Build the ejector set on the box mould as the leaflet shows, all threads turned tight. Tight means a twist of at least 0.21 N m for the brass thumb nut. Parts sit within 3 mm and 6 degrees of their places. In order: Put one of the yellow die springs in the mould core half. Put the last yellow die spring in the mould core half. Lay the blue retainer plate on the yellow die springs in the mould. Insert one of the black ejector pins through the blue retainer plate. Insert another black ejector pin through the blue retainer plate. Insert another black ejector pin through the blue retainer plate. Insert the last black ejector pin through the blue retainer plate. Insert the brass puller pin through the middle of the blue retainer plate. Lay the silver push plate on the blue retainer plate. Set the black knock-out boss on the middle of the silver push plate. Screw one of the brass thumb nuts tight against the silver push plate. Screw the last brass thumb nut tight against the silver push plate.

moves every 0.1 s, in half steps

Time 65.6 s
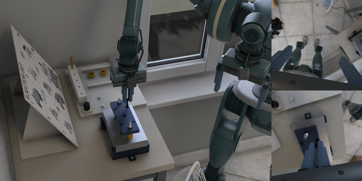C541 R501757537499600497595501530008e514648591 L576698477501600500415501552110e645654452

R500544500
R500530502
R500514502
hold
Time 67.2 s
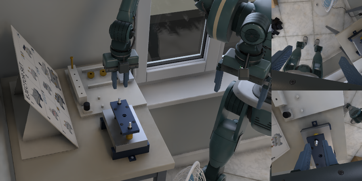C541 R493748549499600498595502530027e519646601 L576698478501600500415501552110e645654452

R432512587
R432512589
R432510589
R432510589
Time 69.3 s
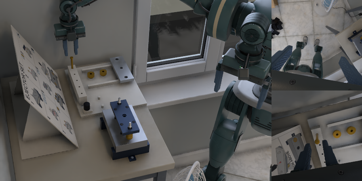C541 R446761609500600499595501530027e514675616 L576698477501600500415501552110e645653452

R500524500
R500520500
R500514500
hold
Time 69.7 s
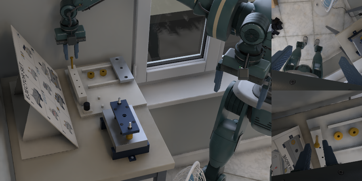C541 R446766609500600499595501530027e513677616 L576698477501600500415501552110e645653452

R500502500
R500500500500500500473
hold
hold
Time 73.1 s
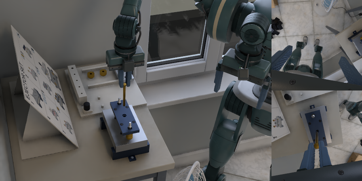C541 R498732528500600499595501530011e520640591 L576698477501600500415501552110e645654452

hold
R500500500
hold
R500502500
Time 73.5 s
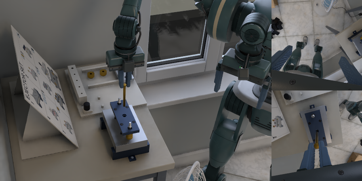C541 R498732528500600499595501530011e519641592 L576698477501600500415501552110e645653452

R500514498
R502526496498500502500
R503532494
R503530494
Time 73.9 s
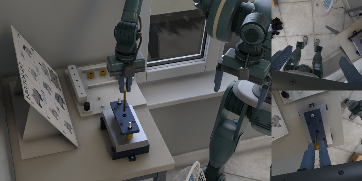C541 R499737527499600498595501530011e518642590 L576698477501600500415501552110e645653452

R500528496498500500500
R500526498
R502526500
R502526500
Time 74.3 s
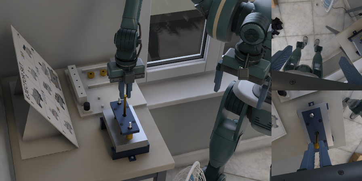C541 R499743527499600497595502530011e515644588 L576698478501600500415501552110e645653452

R500530500
R500538500
R500544500
R500546500
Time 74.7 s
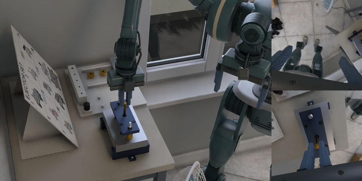C541 R499752527499600497595502530011e513647584 L576698477501600500415501552110e645653452

R500550500
R500554500
R500544500
R500528500
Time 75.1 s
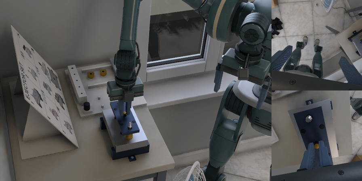C541 R499762527499600497595501530011e510652579 L576698477501600500415501552110e645653452

R500512502
R500504502
hold
hold
R500500502502500500514
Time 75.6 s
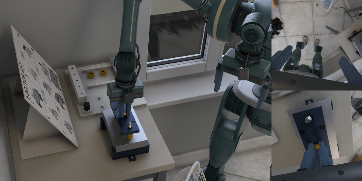C541 R499763527499600497595502530011e509652578 L576698477501600500415501552110e645653452

hold
R500500500
hold
R500494500
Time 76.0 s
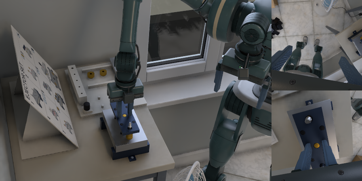C541 R499763527499600498595501530025e509652578 L576698478501600500415501552110e645653452

R500468500
R501440508
R500438540e529468564
R498456572500500502540e535472580
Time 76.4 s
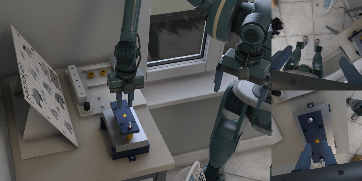C541 R499753530499600498595502530025e513647586 L576698477501600500415501552110e645653452

R498488594500498502540e533484580
R497516604500498500540e529492568
R496530608502500500540
R496530610502500502532
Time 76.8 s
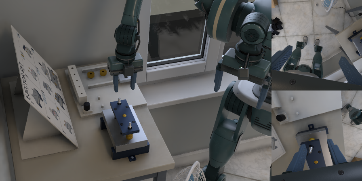C541 R498754552498600497595503531053e520645601 L576698478501600500415501552110e645653452

R496530608
R496530608
R496530610502498500500
R496528610502498502500
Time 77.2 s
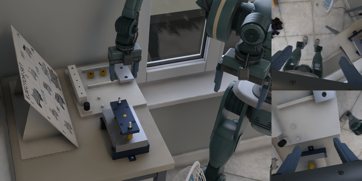C541 R497761576497600497595503532076e525644610 L576698477501600500415501552110e645654452

R496528608
R496530608
R496530608502500502500
R496530608
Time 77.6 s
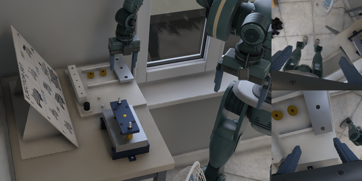C541 R495767599496600498595505532076e530647619 L576698477501600500415501552110e645654452

R497534600
R497540584502498500500
R498536552
R500526522
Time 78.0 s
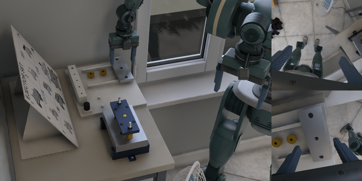C541 R495775617495600498594505533076e532654627 L576698478501600500415501552110e645653452

hold
R500502500
R500500500
hold
R498502500
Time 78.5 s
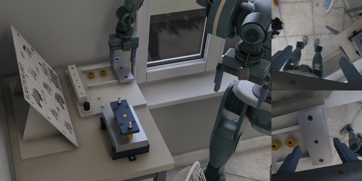C541 R495776618495600499594505533076e531655627 L576698477501600500415501552110e645653452

R496504498504500496500
R496510496505500494500
R498522498502500496500
R498534500
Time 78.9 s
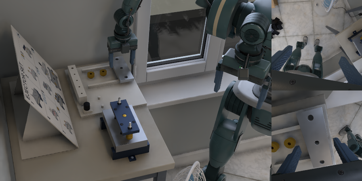C541 R494779617498600501594502533076e528657625 L576698477501600500415501552110e645653452

R500534500
R500528500
R500516500
hold
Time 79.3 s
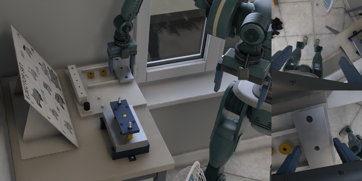C541 R494785617498600501594502533076e525661624 L576698477501600500415501552110e645653452

hold
R500498500502498500460
R500498500502498500460
R500500500500500500460
